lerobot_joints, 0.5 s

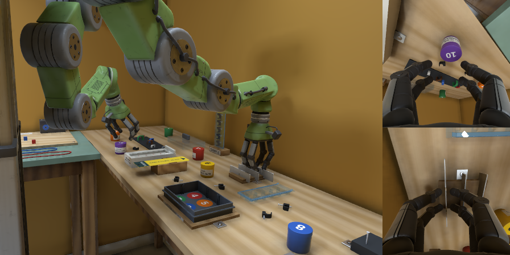R joints -24 40 16 39 141 117 -16, 608 34 35, 0 0 -100, -100 -2 0, 14, tips 18 -15 146, 18 15 146, -18 15 146, -18 -15 146. L joints 59 -50 61 101 156 104 39, 292 471 79, 35 29 -89, -63 78 0, 55, tips 18 36 147, 18 -35 146, -18 -35 146, -18 35 146. Torso joints 703. Base. Camera -37 -668 333, 48 86 -19, 88 -48 4
{"right_j1.pos": -23.7, "right_j2.pos": 39.6, "right_j3.pos": 16.4, "right_j4.pos": 39.4, "right_j5.pos": 140.7, "right_j6.pos": 116.8, "right_j7.pos": -16.4, "right_grip.pos": 11, "right_thumb_x.pos": 18.4, "right_thumb_y.pos": -14.9, "right_thumb_z.pos": 146.4, "right_index_x.pos": 18.4, "right_index_y.pos": 14.6, "right_index_z.pos": 146.3, "right_middle_x.pos": -18.4, "right_middle_y.pos": 14.6, "right_middle_z.pos": 146.3, "right_ring_x.pos": -18.4, "right_ring_y.pos": -14.7, "right_ring_z.pos": 146.3, "left_j1.pos": 58.9, "left_j2.pos": -50.1, "left_j3.pos": 60.9, "left_j4.pos": 101.3, "left_j5.pos": 156.2, "left_j6.pos": 104.4, "left_j7.pos": 39.0, "left_grip.pos": 44, "left_thumb_x.pos": 18.4, "left_thumb_y.pos": 35.5, "left_thumb_z.pos": 146.5, "left_index_x.pos": 18.4, "left_index_y.pos": -35.4, "left_index_z.pos": 146.0, "left_middle_x.pos": -18.4, "left_middle_y.pos": -35.4, "left_middle_z.pos": 146.1, "left_ring_x.pos": -18.4, "left_ring_y.pos": 35.4, "left_ring_z.pos": 146.1, "t1.pos": 703.1, "forward.pos": 0.0, "left.pos": 0.0, "turn_left.pos": 0.0}

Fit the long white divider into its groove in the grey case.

{"right_j1.pos": -23.6, "right_j2.pos": 39.4, "right_j3.pos": 16.4, "right_j4.pos": 39.5, "right_j5.pos": 140.8, "right_j6.pos": 116.7, "right_j7.pos": -16.4, "right_grip.pos": 4, "right_thumb_x.pos": 18.4, "right_thumb_y.pos": -10.9, "right_thumb_z.pos": 146.4, "right_index_x.pos": 18.4, "right_index_y.pos": 10.6, "right_index_z.pos": 146.3, "right_middle_x.pos": -18.4, "right_middle_y.pos": 10.6, "right_middle_z.pos": 146.3, "right_ring_x.pos": -18.4, "right_ring_y.pos": -10.6, "right_ring_z.pos": 146.3, "left_j1.pos": 58.9, "left_j2.pos": -50.1, "left_j3.pos": 60.9, "left_j4.pos": 101.3, "left_j5.pos": 156.1, "left_j6.pos": 104.4, "left_j7.pos": 39.0, "left_grip.pos": 44, "left_thumb_x.pos": 18.4, "left_thumb_y.pos": 35.0, "left_thumb_z.pos": 146.5, "left_index_x.pos": 18.4, "left_index_y.pos": -35.7, "left_index_z.pos": 146.1, "left_middle_x.pos": -18.4, "left_middle_y.pos": -35.8, "left_middle_z.pos": 146.1, "left_ring_x.pos": -18.4, "left_ring_y.pos": 35.7, "left_ring_z.pos": 146.1, "t1.pos": 703.1, "forward.pos": -0.2, "left.pos": 0.1, "turn_left.pos": 0.0}
